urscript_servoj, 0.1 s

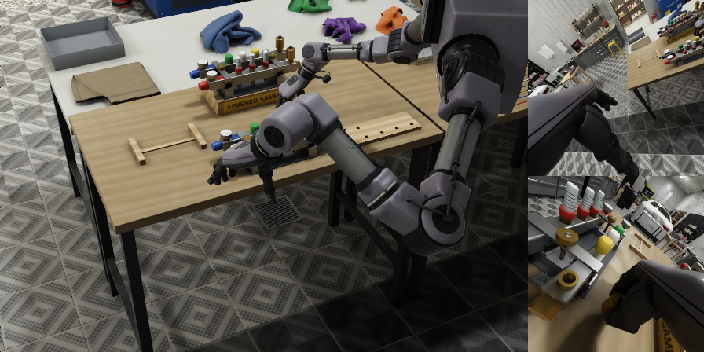R joints 9 38 63 71 -55 -61, 451 -520 46, 0 0 -100, 86 51 0, 25, tips 15 26 124, 22 65 126, 5 66 125, -11 40 61, -27 38 55. L joints 23 63 119 80 -86 -3, 480 400 458, 0 0 -100, -82 57 0, 96, tips 15 12 123, 26 -105 124, 5 -106 125, -16 -106 122, -40 -102 103. Torso joints 703. Base. Camera 334 1490 1335, 8 -79 -61, -99 -10 -1
servoj([0.1574, 0.6639, 1.1003, 1.2384, -0.9659, -1.0649]) # right
rq_move(190) # right
set_thumb([0.015, 0.026, 0.124]) # right
set_index([0.022, 0.065, 0.126]) # right
set_middle([0.005, 0.066, 0.125]) # right
set_ring([-0.011, 0.040, 0.061]) # right
set_little([-0.027, 0.038, 0.055]) # right
servoj([0.4013, 1.0938, 2.0747, 1.3991, -1.5039, -0.0590]) # left
rq_move(0) # left
set_thumb([0.015, 0.012, 0.123]) # left
set_index([0.026, -0.105, 0.124]) # left
set_middle([0.005, -0.106, 0.125]) # left
set_ring([-0.016, -0.106, 0.122]) # left
set_little([-0.040, -0.102, 0.103]) # left
set_torso([0.703])
set_base([0.000, 0.000, 0.0000])

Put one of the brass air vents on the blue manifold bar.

servoj([0.1125, 0.7181, 1.2121, 1.2870, -1.0394, -1.0772]) # right
rq_move(228) # right
set_thumb([0.017, 0.042, 0.120]) # right
set_index([0.021, 0.055, 0.123]) # right
set_middle([0.005, 0.059, 0.123]) # right
set_ring([-0.011, 0.040, 0.058]) # right
set_little([-0.027, 0.038, 0.053]) # right
servoj([0.4013, 1.0929, 2.0748, 1.3983, -1.5041, -0.0590]) # left
set_base([0.000, 0.000, 0.0002])
